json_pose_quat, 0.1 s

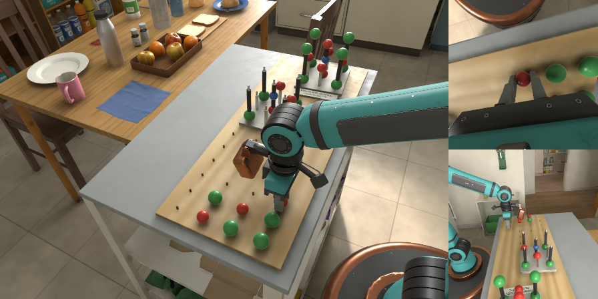R 445 20 27, 0 0 -100, 0 100 0, 28. Camera 288 502 689, 39 -61 -69, -88 -47 -7
{"arm": {"position": [0.445, 0.020, 0.027], "rotation": [0.001, -0.001, -1.000, 0.000], "gripper": 0.028}}

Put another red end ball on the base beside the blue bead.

{"arm": {"position": [0.446, 0.020, 0.045], "rotation": [0.001, -0.001, -1.000, -0.001], "gripper": 0.018}}
